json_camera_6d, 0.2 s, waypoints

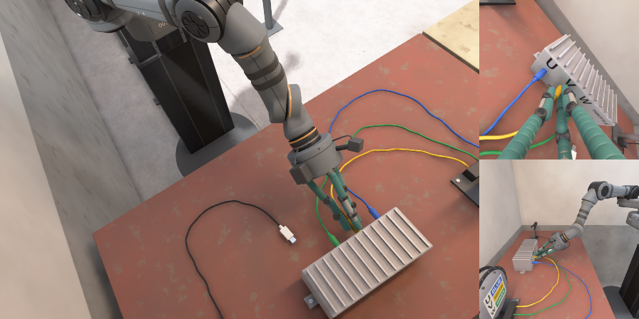R 244 136 726, 52 84 14, 18 6 -98, 17. Camera 789, -16 -46 -87
{"arm": {"position": [0.244, 0.136, 0.726], "rotation": [0.835, -0.536, 0.123, 0.180, 0.055, -0.982], "gripper": 0.017}}

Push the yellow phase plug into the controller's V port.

{"arm": {"position": [0.244, 0.134, 0.727], "rotation": [0.835, -0.537, 0.122, 0.181, 0.059, -0.982], "gripper": 0.032}}
